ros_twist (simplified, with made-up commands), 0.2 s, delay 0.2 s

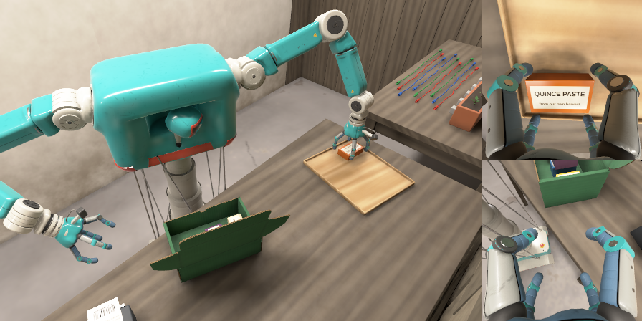R 297 -295 871, 18 69 -71, 57 -65 -49, 91, tips 0 -52 123, 53 0 123, 0 53 123, -53 0 123. L 184 667 815, 2 2 -100, 85 -53 1, 107, tips 0 60 123, 60 0 123, 0 -60 124, -60 0 123. Base. Camera 954 -121 1676, -69 27 -67, 38 92 -2

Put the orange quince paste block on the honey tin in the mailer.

right_twist: {linear: {x: 0.000, y: 0.000, z: 0.000}, angular: {x: 0.00, y: 0.00, z: 0.00}}
right_gripper: {position: 0.092}
right_thumb: {thumb_x: 0.000, thumb_y: 0.000, thumb_z: 0.000}
right_index: {index_x: 0.000, index_y: 0.000, index_z: 0.000}
right_middle: {middle_x: 0.000, middle_y: 0.000, middle_z: 0.000}
right_ring: {ring_x: 0.000, ring_y: 0.000, ring_z: 0.000}
left_twist: {linear: {x: 0.000, y: 0.000, z: 0.000}, angular: {x: 0.00, y: 0.00, z: 0.00}}
left_gripper: {position: 0.106}
left_thumb: {thumb_x: 0.000, thumb_y: -0.010, thumb_z: 0.000}
left_index: {index_x: -0.007, index_y: 0.000, index_z: 0.000}
left_middle: {middle_x: 0.000, middle_y: 0.008, middle_z: 0.000}
left_ring: {ring_x: 0.008, ring_y: 0.000, ring_z: 0.000}
cmd_vel: {linear: {x: 0.000, y: 0.000}, angular: {z: 0.00}}
